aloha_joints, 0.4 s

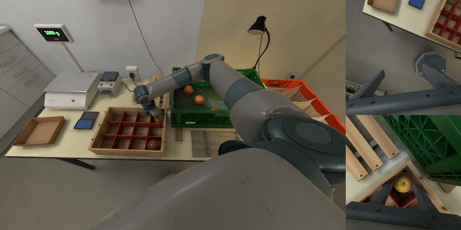R joints 76 29 -100 110 -112 91 -20, 531 -152 49, 5 -21 -98, -97 -24 0, 70. L joints 97 88 -71 133 108 -108 48, 353 453 348, 0 0 -100, 0 -100 0, 128. Torso joints 704. Base. Head -29 55. Camera 118 -33 679, 51 -28 -82, -48 -88 0
[1.689, 1.534, -1.247, 2.322, 1.885, -1.886, 0.839, 1.00, 1.322, 0.510, -1.742, 1.917, -1.958, 1.582, -0.353, 0.55, 0.704, 0.000, 0.000, 0.000, -0.503, 0.952]

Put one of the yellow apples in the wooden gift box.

[1.689, 1.535, -1.247, 2.323, 1.885, -1.886, 0.839, 1.00, 1.349, 0.518, -1.727, 1.942, -1.927, 1.604, -0.347, 0.55, 0.704, 0.000, 0.000, 0.000, -0.503, 0.950]
